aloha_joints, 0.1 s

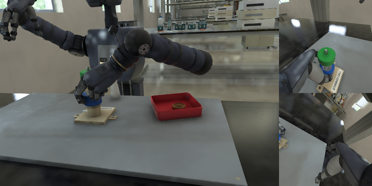R joints 126 27 -83 92 -91 96 -115, 518 -71 261, 0 0 -100, 100 0 0, 96, tips 15 -12 123, 21 106 124, 4 106 125, -13 107 122, -28 104 102. L joints 78 55 -59 88 110 -72 10, 562 206 77, -28 -45 -85, -85 52 1, 50, tips 15 -14 125, 24 -79 126, 6 -79 125, -9 -40 58, -21 -40 53. Torso joints 662. Camera 1058 588 301, -86 -38 -35, -39 92 -6
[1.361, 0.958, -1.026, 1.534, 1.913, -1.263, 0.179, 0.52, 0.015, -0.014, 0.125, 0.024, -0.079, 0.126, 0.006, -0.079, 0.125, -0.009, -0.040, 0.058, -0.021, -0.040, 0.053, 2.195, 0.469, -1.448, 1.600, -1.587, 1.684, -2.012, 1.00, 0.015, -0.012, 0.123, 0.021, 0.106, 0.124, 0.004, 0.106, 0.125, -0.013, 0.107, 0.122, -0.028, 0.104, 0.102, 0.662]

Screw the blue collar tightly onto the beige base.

[1.423, 0.777, -1.046, 1.226, 2.061, -1.550, -0.244, 0.36, 0.014, -0.025, 0.123, 0.023, -0.074, 0.125, 0.006, -0.075, 0.125, -0.010, -0.041, 0.057, -0.021, -0.041, 0.052, 2.195, 0.470, -1.448, 1.600, -1.586, 1.684, -2.013, 1.00, 0.015, -0.012, 0.123, 0.021, 0.106, 0.124, 0.004, 0.106, 0.125, -0.013, 0.107, 0.122, -0.028, 0.104, 0.102, 0.661]
